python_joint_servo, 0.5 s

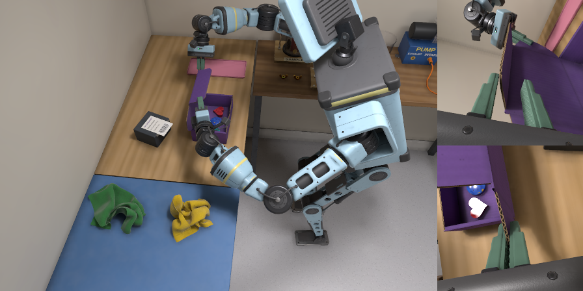R joints 115 37 -80 67 -70 82 -56, 631 -205 171, 5 49 -87, 100 -8 1, 2. L joints 83 32 -51 85 -49 43 -152, 605 38 226, 19 -98 -2, -5 1 -100, 30. Torso joints 424. Base. Camera 448 1000 1207, 6 -61 -79, -100 -6 -3
right.servo_j([2.004, 0.647, -1.391, 1.163, -1.222, 1.439, -0.977])
right.gripper.move(0.002)
left.servo_j([1.440, 0.567, -0.883, 1.492, -0.863, 0.745, -2.647])
left.gripper.move(0.030)
torso.move(0.424)
base.move(0.000, 0.000, 0.000)

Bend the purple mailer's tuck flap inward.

right.servo_j([2.004, 0.645, -1.391, 1.157, -1.219, 1.443, -0.978])
right.gripper.move(0.000)
left.servo_j([1.570, 0.682, -0.970, 1.497, -0.806, 0.827, -2.227])
